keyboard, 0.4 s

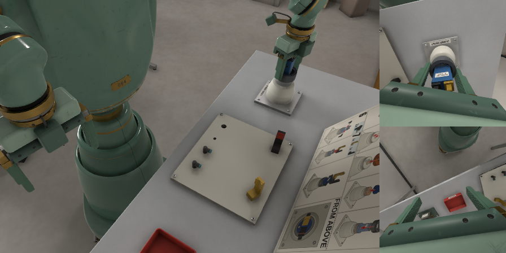R -216 409 288, 0 100 0, 70 0 71, 110. L 288 537 701, 1 100 0, 82 0 58, 58. Base. Camera 635, 0 74 67, 100 0 0

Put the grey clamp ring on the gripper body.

L> e46 x10
